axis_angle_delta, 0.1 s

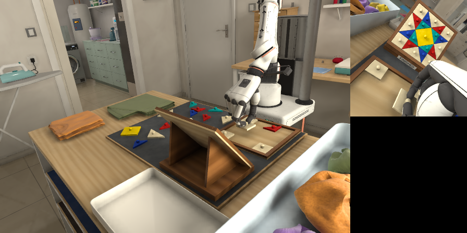R 522 212 56, 1 -1 -100, 100 0 1, 1, tips 24 50 154, 26 81 157, 9 62 94, -15 59 84, -31 57 76. Base. Camera 1250 775 510, -53 -75 -40, -79 61 -10

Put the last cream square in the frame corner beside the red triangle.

position: -4.1 3.7 0.0; rotation: 0.31 0.35 0.88 2.3; gripper: 0.0; thumb: 0.0 0.2 -0.1; index: 0.1 -0.3 -0.2; middle: 0.0 0.0 0.0; ring: 0.0 0.0 0.0; little: 0.1 0.0 0.0
base: 0.0 0.0 0.0
